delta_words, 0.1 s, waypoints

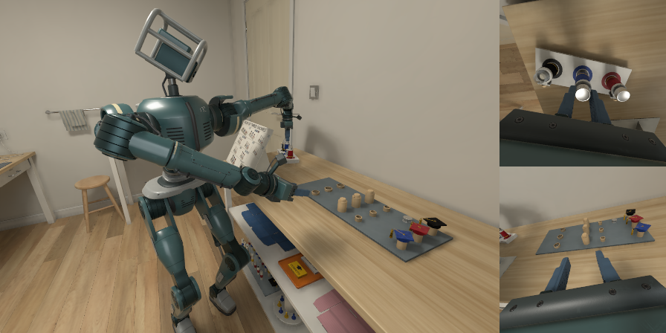R 141 320 642, 78 39 49, 53 2 -85, 48. L 233 353 1463, 0 100 0, 6 0 -100, 26. Base. Camera 484, -2 34 94, 100 5 0

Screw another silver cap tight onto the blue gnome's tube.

R down 1 L up 4 tipright 1 close 10 B500500500
